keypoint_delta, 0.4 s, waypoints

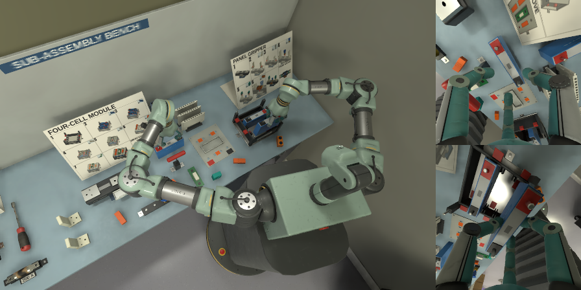R 367 1033 602, -5 100 -4, 52 -1 -85, 34, tips 0 -19 148, 21 18 146, -22 18 146. L -121 1053 491, 0 100 0, -55 0 83, 56, tips 0 36 147, 31 -18 146, -31 -18 146. Base. Camera 1218, 9 91 40, 99 -10 0

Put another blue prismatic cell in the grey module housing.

R501508499506500488491501514t500528484i504484498m496484498 L501499500502501496497501503t500501500i500500500m500500500 B500500500
